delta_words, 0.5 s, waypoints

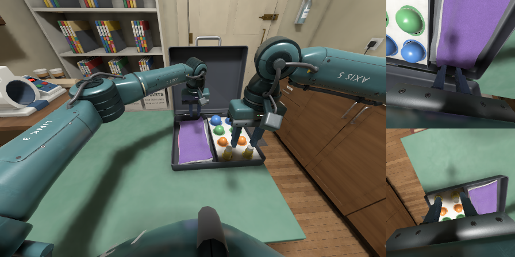R 140 262 252, -1 100 0, -100 -1 -6, 44. L 8 337 509, -1 98 18, -100 1 -7, 22. Base. Head 6 40. Camera 416, 0 65 76, 100 0 0

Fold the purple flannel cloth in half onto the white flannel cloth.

R right 0 L right 11 down 34 away 3 tipaway 0 B500500500
